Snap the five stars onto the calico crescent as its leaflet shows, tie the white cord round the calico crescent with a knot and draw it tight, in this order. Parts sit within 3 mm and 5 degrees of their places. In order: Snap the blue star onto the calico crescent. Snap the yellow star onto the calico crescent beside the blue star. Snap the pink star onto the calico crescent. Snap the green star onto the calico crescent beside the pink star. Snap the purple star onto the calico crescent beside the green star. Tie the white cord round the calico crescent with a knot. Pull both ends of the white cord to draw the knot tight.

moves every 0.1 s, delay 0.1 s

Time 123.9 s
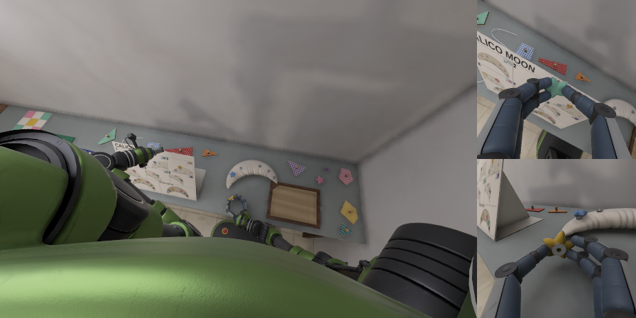C565 R491735300454518587589500546027t500481645i512530646m488520647e564652226 L408662336496581559597489522014t500516645i512485646m488485646e455653250 E511564

R501500499500501500500m500493498
hold
R500500499
hold
hold
R499503502502500501500
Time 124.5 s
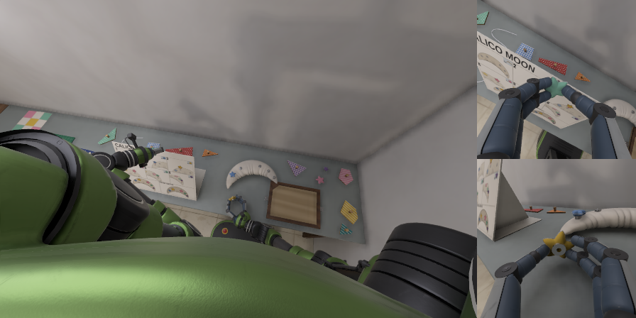C565 R491735300456517588589500545027t500481645i512530646m488520647e564653226 L408662336496581559597489522014t500516645i512485646m488485646e455653250 E511564

R498506504503500502500t500504499
R498508504
R498507503502500501500
R499505501
Rt500503499
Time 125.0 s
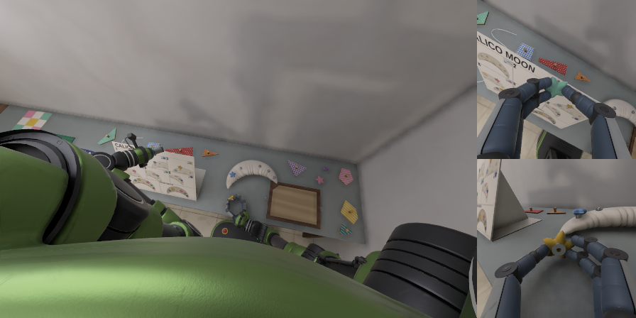C565 R491738301455514588589500545027t500481645i512530646m488520647e559653231 L408662336496581559597489522014t500516645i512485646m488485646e455653249 E511564

Rm500494498
R501500499
hold
Ri500501500
Ri500507501
hold
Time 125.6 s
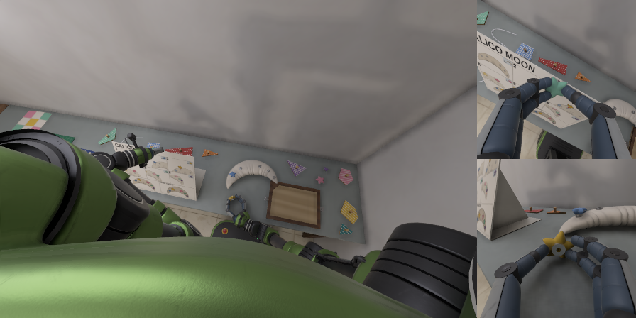C565 R491738301455514588589500545028t500481645i512531646m488520647e558653233 L408662336496581559597489522014t500516645i512485646m488485646e455653250 E511564

Ri500507500
Ri500506500
Ri500506499
Ri500506499
hold
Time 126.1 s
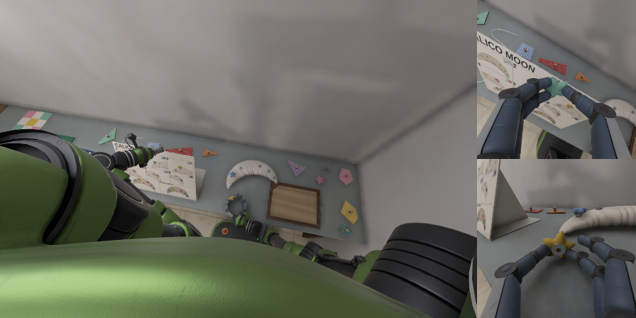C565 R491738301455514588589500545033t500481645i512541647m488520647e558653233 L408662336496581559597489522014t500516645i512485646m488485646e455653250 E511564

hold
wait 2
R501500498
R502500496
R502501495
R503500494
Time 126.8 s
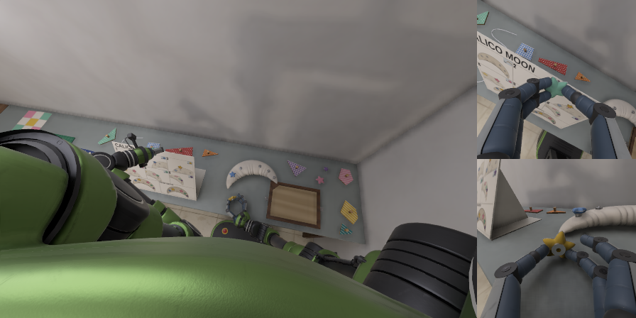C565 R491738301455514588589500545035t500481645i512544646m488520647e558653232 L408662336496581559597489522014t500516645i512485646m488485646e455653250 E511564

R502500494
R503500494
hold
hold
hold
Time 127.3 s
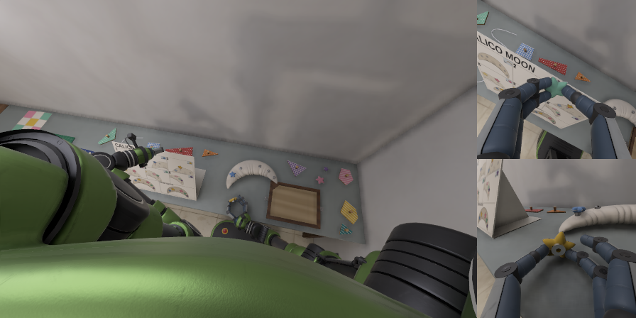C565 R492739299455514588589500545035t500481645i512544646m488520647e559653231 L408662336496581559597489522014t500516645i512485646m488485646e455653250 E511564

R501501498501500500500
R502502496502500501500
R502502495504500502500
R503501494504500502500
hold
